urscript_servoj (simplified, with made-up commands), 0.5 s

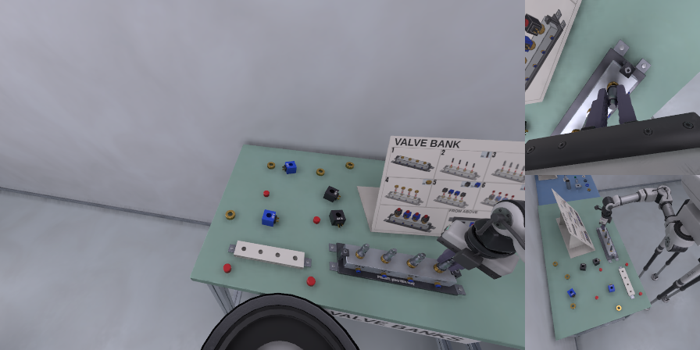R joints 108 95 -93 109 -91 80 -139, 541 -399 83, 10 -8 -99, -64 -77 0, 15. Torso joints 671. Base. Camera 249 15 613, 68 13 -72, 19 -98 0
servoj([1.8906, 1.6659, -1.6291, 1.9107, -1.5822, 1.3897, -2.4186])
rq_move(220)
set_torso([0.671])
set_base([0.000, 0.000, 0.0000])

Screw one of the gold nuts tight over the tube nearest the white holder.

rq_move(181)
set_base([0.000, 0.000, 0.0001])
